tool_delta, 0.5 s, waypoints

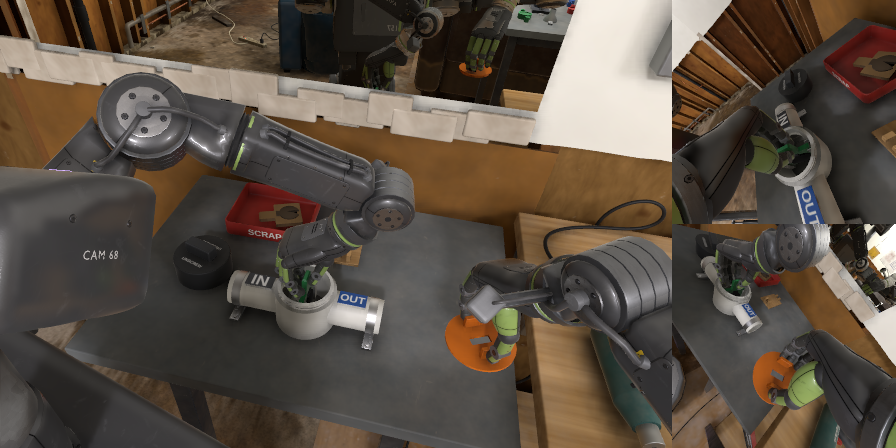R 202 463 345, 0 100 -1, -21 1 98, 49, tips 15 14 124, 20 78 126, 4 78 125, -12 72 122, -28 74 109. L -24 543 499, -3 100 3, 99 3 -17, 4, tips 15 -36 124, 22 -53 126, 4 -55 125, -13 -48 122, -28 -49 110. Base. Camera 636, 3 65 76, 100 -5 0

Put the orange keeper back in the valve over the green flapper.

R500500500500500500485t501513499i500492499m500494499r500501500l500500500 L501499480500500501516t500511500i500488500m500490500r500485500l500486500 B500500500
